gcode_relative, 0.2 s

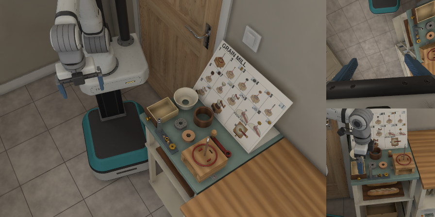R 492 -83 434, -2 0 -100, -1 100 0, 108. Base. Camera 1182 -17 1224, -56 17 -81, 28 96 0

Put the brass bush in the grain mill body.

G91 G1 X2.3 Y20.2 Z-27.3 A0.2 B1.8 C1.3 S68.4
